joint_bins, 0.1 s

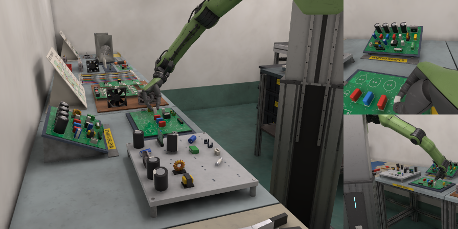R joints -42 54 44 44 110, 156 -596 14, 36 48 -80, 73 -68 -7, 1, tips 15 36 124, 16 59 125, 7 45 62, -10 43 55. Torso joints 835. Base. Camera 1202 89 414, -82 -47 -33, -49 87 -2

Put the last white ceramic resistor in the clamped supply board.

129 127 128 127 128 0 128 128 128 128 128 128 128 128 128 128 128 128 128 128 128 128
